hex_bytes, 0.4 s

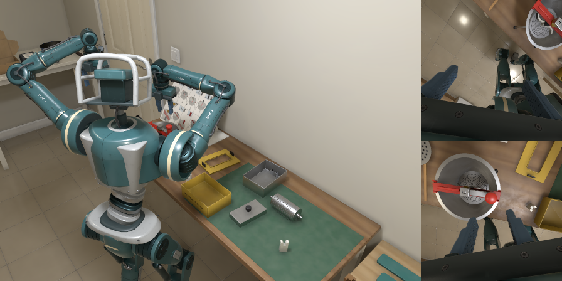R -206 717 1337, 4 99 9, 91 0 -41, 49. L -494 602 1351, -1 100 0, 93 1 -37, 110. Base. Camera 1020, 0 55 83, 100 0 0

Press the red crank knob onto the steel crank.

7778096D58067047FD2DA800800800800800800000800800800
